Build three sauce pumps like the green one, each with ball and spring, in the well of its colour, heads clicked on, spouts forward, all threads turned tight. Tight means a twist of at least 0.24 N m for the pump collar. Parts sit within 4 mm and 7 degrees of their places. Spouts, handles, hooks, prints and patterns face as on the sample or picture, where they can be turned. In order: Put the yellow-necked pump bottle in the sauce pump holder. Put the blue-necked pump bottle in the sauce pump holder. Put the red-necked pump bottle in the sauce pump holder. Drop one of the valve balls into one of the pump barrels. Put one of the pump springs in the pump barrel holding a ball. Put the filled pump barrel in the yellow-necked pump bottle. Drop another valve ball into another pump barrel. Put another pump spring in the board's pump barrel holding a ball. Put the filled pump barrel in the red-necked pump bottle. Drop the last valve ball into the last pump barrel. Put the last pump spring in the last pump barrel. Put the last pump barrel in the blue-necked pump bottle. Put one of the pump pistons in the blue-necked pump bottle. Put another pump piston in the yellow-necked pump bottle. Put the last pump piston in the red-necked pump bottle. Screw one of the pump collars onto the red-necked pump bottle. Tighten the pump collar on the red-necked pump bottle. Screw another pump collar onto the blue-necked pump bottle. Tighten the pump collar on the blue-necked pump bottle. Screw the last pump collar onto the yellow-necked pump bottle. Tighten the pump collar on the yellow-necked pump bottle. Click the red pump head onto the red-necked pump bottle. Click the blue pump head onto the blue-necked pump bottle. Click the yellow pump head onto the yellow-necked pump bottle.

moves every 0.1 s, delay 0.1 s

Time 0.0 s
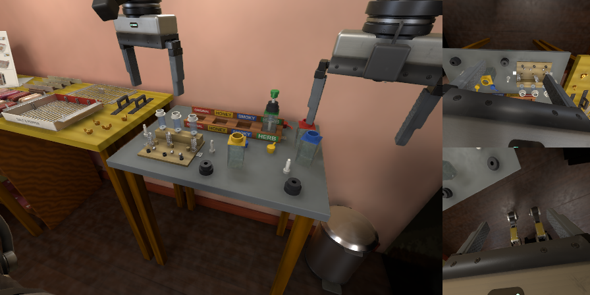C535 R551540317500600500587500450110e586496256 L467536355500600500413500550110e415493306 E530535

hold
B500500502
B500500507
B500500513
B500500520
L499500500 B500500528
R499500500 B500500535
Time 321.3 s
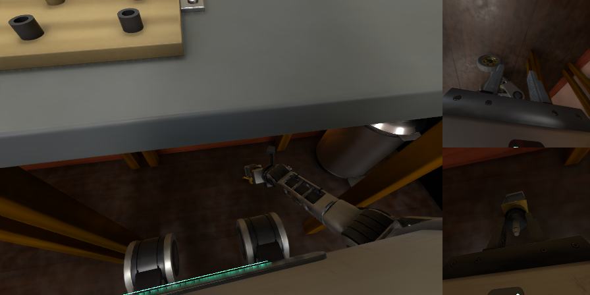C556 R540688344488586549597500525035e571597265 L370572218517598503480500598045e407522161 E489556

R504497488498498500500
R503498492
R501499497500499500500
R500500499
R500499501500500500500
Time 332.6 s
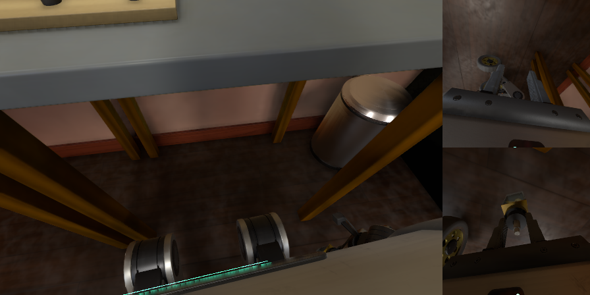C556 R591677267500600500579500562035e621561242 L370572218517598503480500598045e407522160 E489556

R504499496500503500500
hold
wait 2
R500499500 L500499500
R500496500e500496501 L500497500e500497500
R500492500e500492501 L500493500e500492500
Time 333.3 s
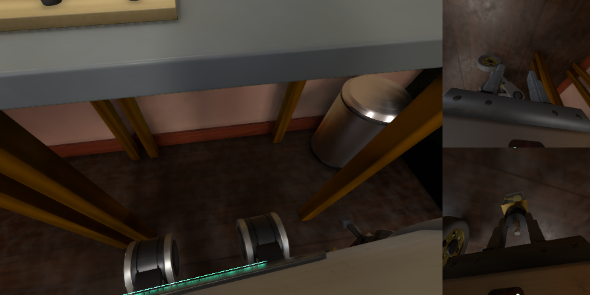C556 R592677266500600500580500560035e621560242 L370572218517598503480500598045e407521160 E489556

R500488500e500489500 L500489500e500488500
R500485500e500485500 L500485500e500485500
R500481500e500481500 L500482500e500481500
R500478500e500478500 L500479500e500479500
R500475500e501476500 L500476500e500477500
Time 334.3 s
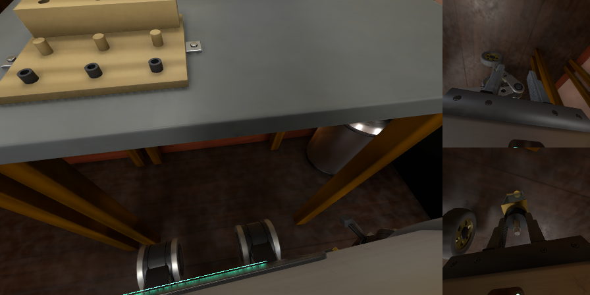C556 R592675266500600500580500560035e622559242 L370570218517598503480500598045e407521161 E489556

R500478500e500479500 L500479500e500478500
R500478500e500479501 L500479500e500479500
R499478500e500478501 L500479500e500479500
R500478501e500479500 L499479500e500479500
R500480500e500480500 L500480500e500480500
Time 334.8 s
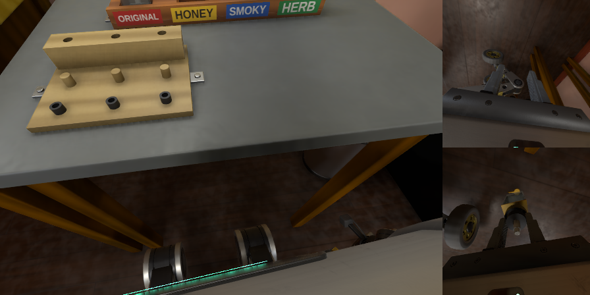C556 R592675266500600500580500560035e622559242 L370570218517598503480500598045e407521161 E489556

R500481500e500481500 L500481500e500480500
R500480500e500480500 L500481500e500480500
R500480500e500480500 L500481500e500480500
R500480500e500480500 L500480500e500480500
R500478500e501479500 L500479500e500480500
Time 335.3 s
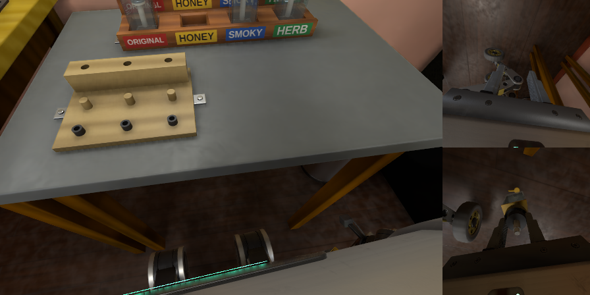C556 R592675266500600500580500560035e622559242 L370571218517598503480500598045e407521161 E489556

R500480500e500480500 L500481500e500481500
R500479500e500479501 L500480500e500480500
R500478500e500478501 L500478500e500479500
R500478500e500479500 L500479500e500479500
R500479500e500479500 L500480500e500479500
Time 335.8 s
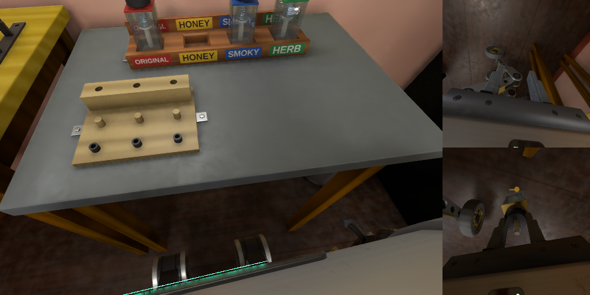C556 R592675266500600500580500560035e622559242 L370570218517598503480500598045e407521161 E489556

R500479500e500479500 L500480500e500479500
R500479500e500479500 L500479500e500479500
R500479500e500480500 L500480500e500479500
R500480500e500480500 L500481500e500480500
R500479500e500480500 L500480500e500480500
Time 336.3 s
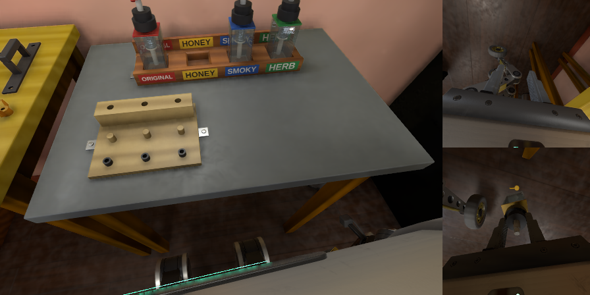C556 R592675266500600500580500560035e622559242 L370571218517598503480500598045e407521161 E489556

R500479500e500480500 L499480500e500480500
R500479500e500479500 L500480500e500480500
R500479500e500479501 L500480500e500480500
R500479500e500479500 L500480500e500479500
R500481500e499481500 L500481500e500480500
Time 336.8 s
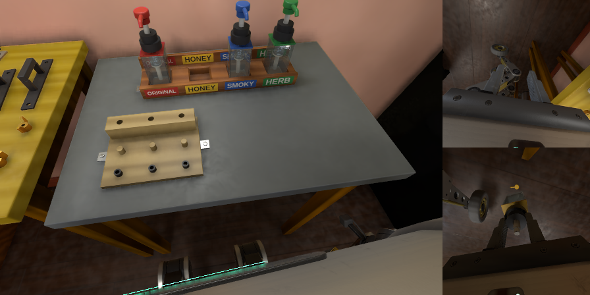C556 R592675266500600500580500560035e622558242 L370571218517598503480500598045e406520161 E489556

R500484500e497484499 L500485500e500480500
R500488500e498488499 L500489500e500485500
R500492500e499493500 L500493500e500491500
L500496500
hold
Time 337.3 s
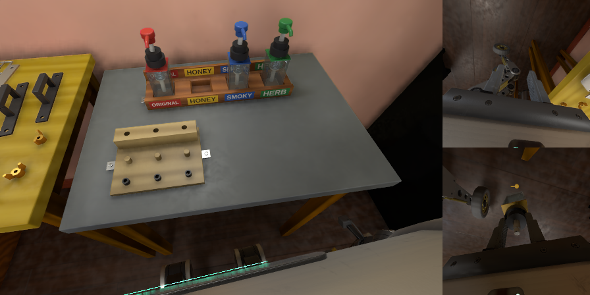C556 R592677266500600500580500560035e621561242 L370573218517598503480500598045e407522161 E489556

hold
hold
R510494502500501500500
R522488505
R535483510500502500500
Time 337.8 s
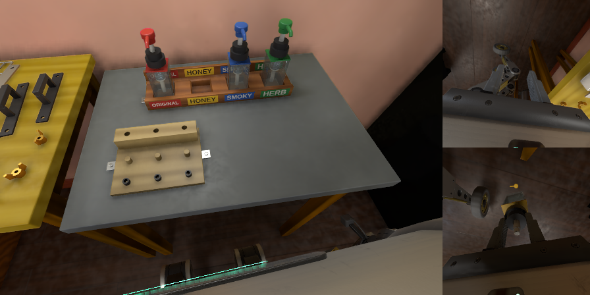C556 R595676267500600500581500559035e622560242 L370572218517598503480500598045e406522161 E489556

R542479514500502500500
R546476518500503499500
R545474520500503499500
R540472526500503500500
R535469531500503500500
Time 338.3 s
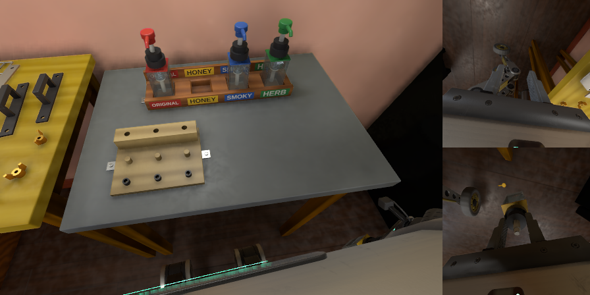C556 R619662277500600500583500555035e628538258 L370572218517598503480500598045e406522161 E489556

R523468537500503500500
R512468542500503499500
R504470547500503500500
R502473549500503500500
R502475550500503500500
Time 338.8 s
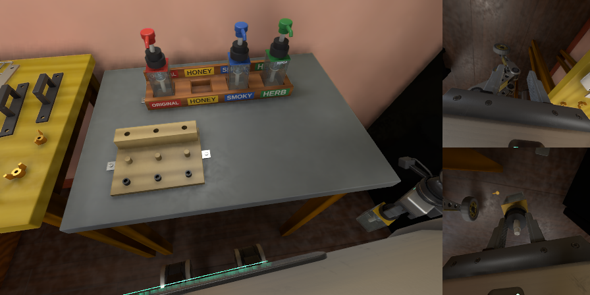C556 R626647298500600500586500551035e627529265 L370572218517598503480500598045e407522161 E489556

R502476550500503500500
R501475550
R501473548501502500500
R501469545501503500500
R500464543500503500500
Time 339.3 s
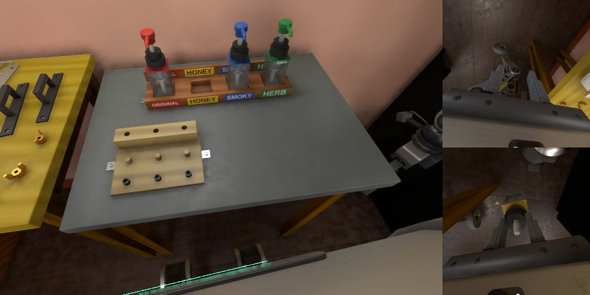C556 R627634324500600500588500547035e627539263 L370572218517598503480500598045e406522161 E489556

R497460540500503500500
R495458536500503500500
R493456532501503499500
R491453530501503499500
R488451526500503500500
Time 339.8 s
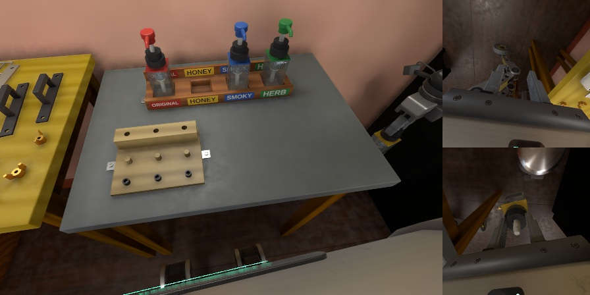C556 R624609345501600500591500541035e621548273 L370572218517598503480500598045e406522161 E489556

R486450522500503501500
R484449516501503500500
R482448511501504500500
R480448507500504500500
R477450506500503500500e494486517
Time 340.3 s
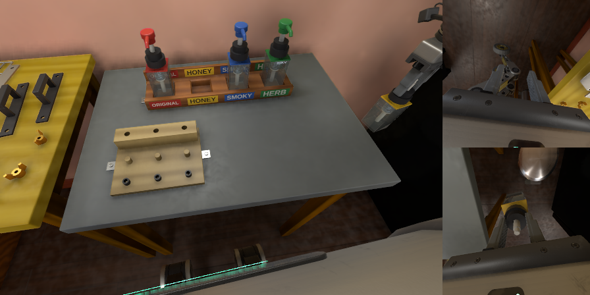C556 R615582353500600500594500535035e617546283 L370572218517598503480500598045e406522161 E489556

R472452506500503500500e495480516
R468456505500503500500e494479516
R459467502500504500500e494483513
R452478499501504501500e495485511
R448487493500504501500e497488506
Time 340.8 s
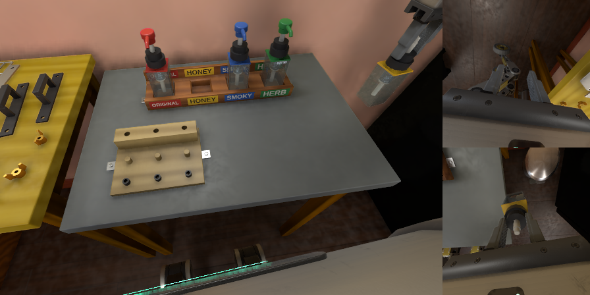C556 R598563354501600500596499529035e614538290 L370572218517598503480500598045e406521161 E489556

R447491489500503501500e497487506
R446494487500503500500e495487508
R446495487500503500500e493487510
R445495489500503501500e488487515
R444494492500502501500e483484518 Le500501500
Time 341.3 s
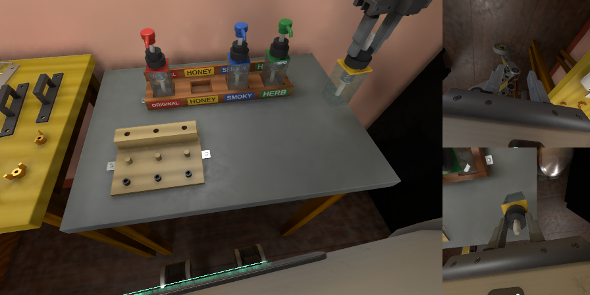C556 R567559348501600500597499523035e610529296 L370572218517598503480500598045e406522161 E489556

R444494495500502501500e478482521 Le500500500
R444494497500502501500e475481522
R444494498500503500500e469483524
R444493499500503500500e465486524
R444494499e463487522
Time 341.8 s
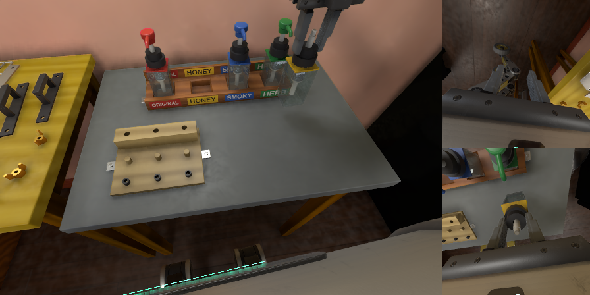C556 R540556346501600500598499519035e599522306 L370572218517598503480500598045e406521161 E489556

R445494500500502501500e462486519
R445494500e459487517
R445495500500502500500
R445495501501502500500
R447496502
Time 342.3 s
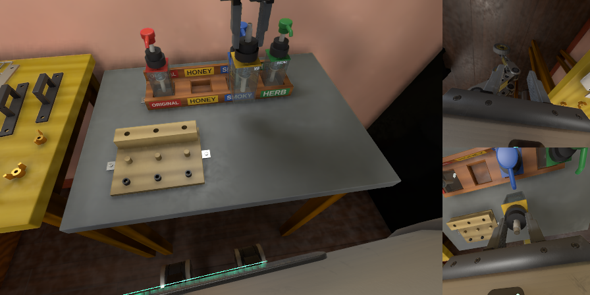C556 R510554346500600499599500515035e577515316 L370572218517598503480500598045e407521161 E489556

R455499507
R464503514
R475507526
R482510535
R488510535
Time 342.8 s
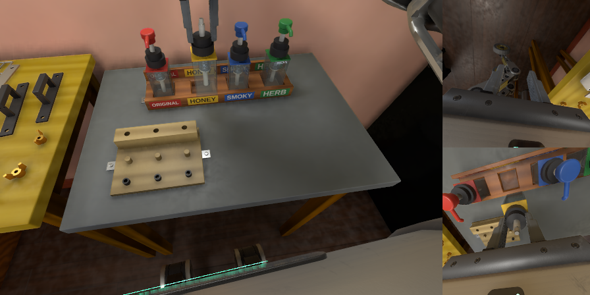C556 R490555354500600500599500515035e553514319 L370572218517598503480500598045e407521161 E489556

R492508529500500500500
R496505521
R498504514
R500502507
hold
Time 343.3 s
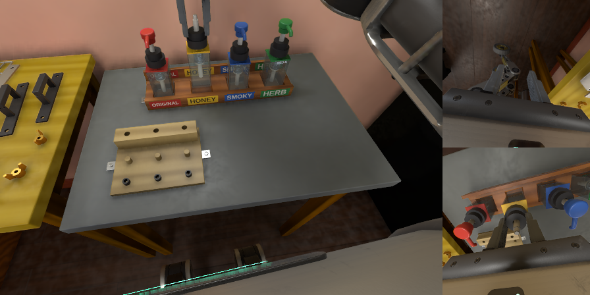C556 R487559366500600499599500515035e538516318 L370572218517598503480500598045e407521160 E489556

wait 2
R500499500
hold
R500503500
R500509500
R500515501e503505501
R500518501e503506501
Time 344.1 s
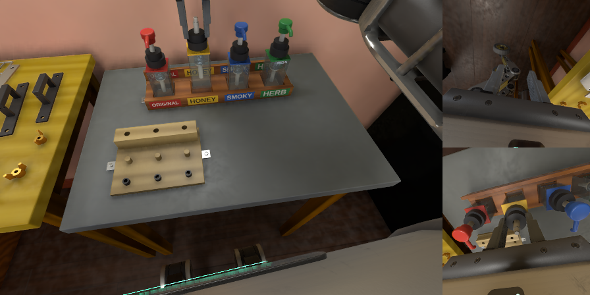C556 R487562366500600500599500515035e539518318 L370572218517598503480500598045e407521161 E489556

R500516500
R500514499
R500508500
R500503500
hold
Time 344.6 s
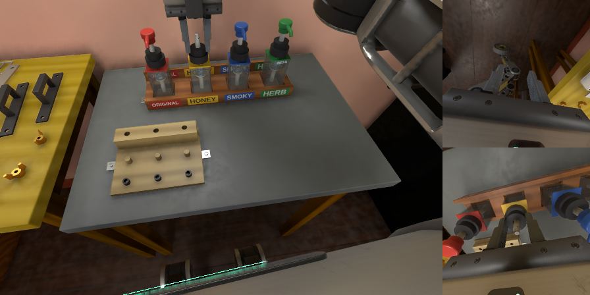C556 R487569367500600499599500515035e540521319 L370572218517598503480500598045e407521161 E489556

hold
R500500500501500500510
hold
hold
hold
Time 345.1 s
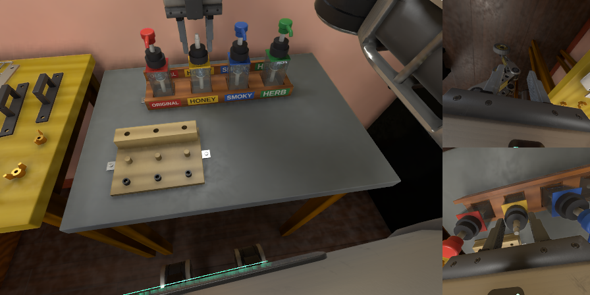C556 R487569367500600500599500515045e540521319 L370572218517598503480500598045e407521161 E489556

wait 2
R500489500
R501478498
R503474487
R507478474
R513482463e538492503
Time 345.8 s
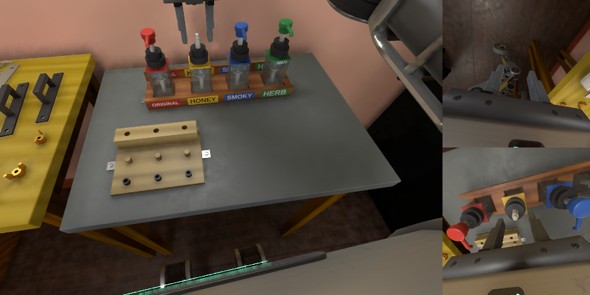C556 R488559361500600501599500515045e546516319 L370572218517598503480500598045e407521161 E489556

R518487458e542493501
R526492465499500500500e542496499
R533497477499499500500
R543501489499496500500
R551505496499493500500
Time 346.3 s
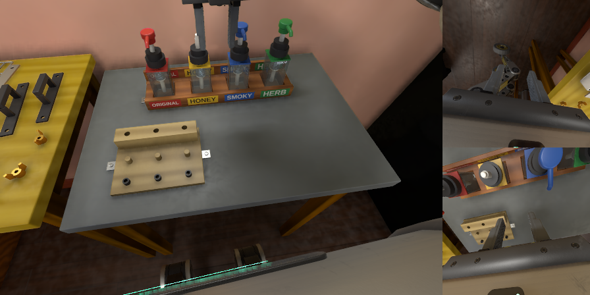C556 R503555346500600501598500517045e569515318 L370572218517598503480500598045e407521161 E489556

R556507499499490500500
R556509500499489500500
R556509500499488499500e544506481
R555510500500487499500e542504478
R555510501500486500500
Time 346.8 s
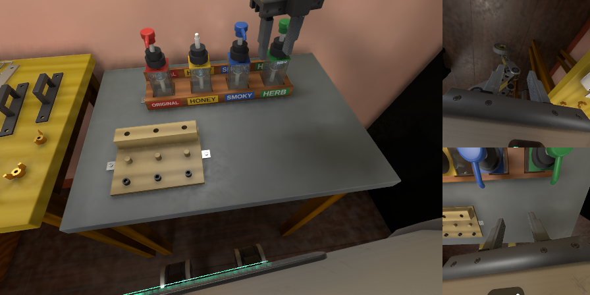C556 R530559346500600500594500535045e589519312 L370572218517598503480500598045e407521161 E489556

R555511501499486500500
R555512501500486500500
R555513501500486499500
R554514502500486499500
R554515503500486500500
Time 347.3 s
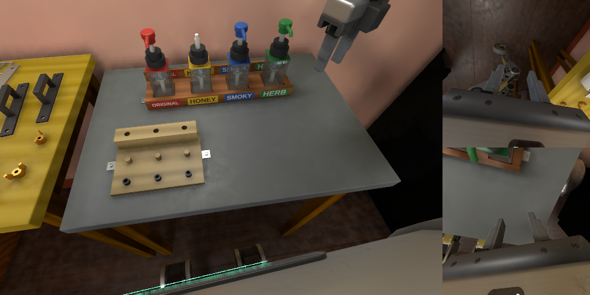C556 R560566347500600500581500558045e608524298 L370572218517598504480500598045e406521161 E489556

R553517504500486500500
R553519505500486500500
R551521506500485499500
R550524506500485499500
R549527504500485500500
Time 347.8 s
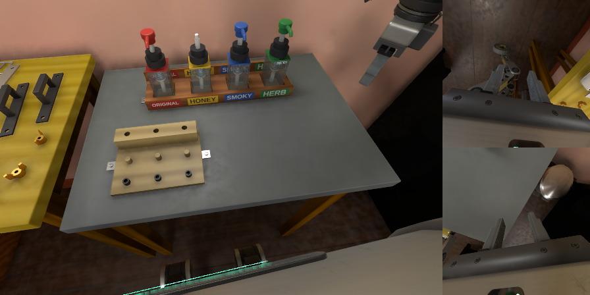C556 R588576349500600500563500577045e618527285 L370572218517598504480500598045e407521161 E489556

R547530502500484500500
R543534497501484500500
R539538492501484499500
R536540486500485499500
R531541481500486500500
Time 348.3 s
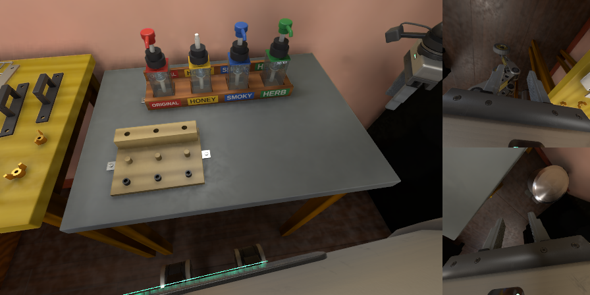C556 R613596347500600500536500593045e623530277 L370572218517598503480500598045e407521161 E489556

R527543477500487500500
R523544474501488500500
R517545472500488500500
R511544470500487500500
R504543467500488500500
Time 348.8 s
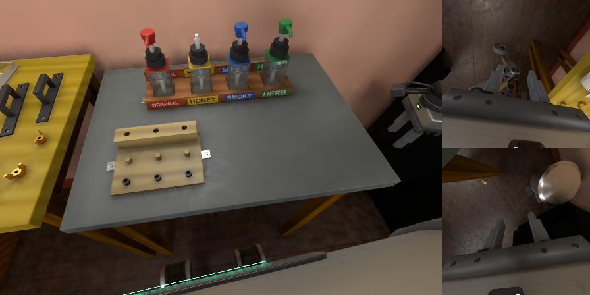C556 R624618335500600500516500599045e625531270 L370572218517598503480500598045e406521161 E489556

R500542464500489500500
R497540461500489500500
R497537458500490500500
R497534456500491500500
R497533455500491500500
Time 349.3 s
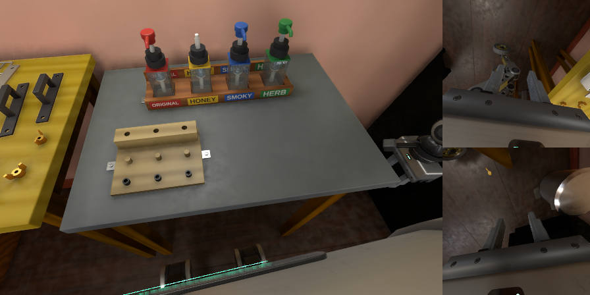C556 R624639314500600500496500600045e627532266 L370572218517598503480500598045e407521161 E489556

R497534456500491500500
R497536457500491500500
R497538459500492500500
R497540462500492500500e494519514
R494542466500492500500
